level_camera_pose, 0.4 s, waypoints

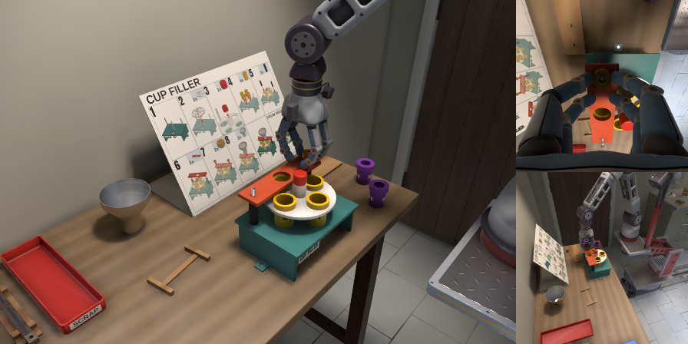R 93 493 820, 0 100 0, 75 0 -66, 22, tips 18 -18 147, 18 20 147, -18 18 146, -18 -18 146. Base. Camera 657, 0 55 84, 100 1 0
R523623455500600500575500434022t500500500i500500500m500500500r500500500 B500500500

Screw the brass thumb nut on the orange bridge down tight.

R522623458500600500514500401003t500523489i500467483m500469484r500531484
